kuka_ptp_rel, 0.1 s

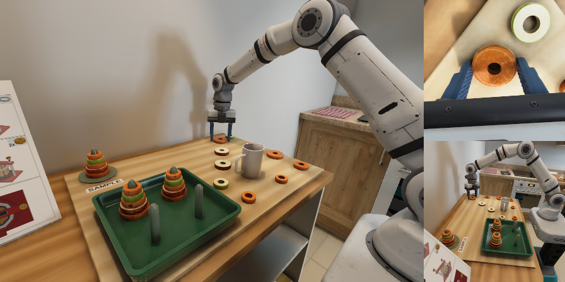R joints 6 41 79 0 60 37, 685 -63 28, 0 0 -100, -68 -73 0, 59. Torso joints 457. Base. Camera 120 501 306, 69 -63 -34, -66 -75 4

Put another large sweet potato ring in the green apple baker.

PTP_REL {A1 -0.04, A2 -0.37, A3 -0.05, A4 0.00, A5 0.41, A6 0.04}
GRIP(57.0)
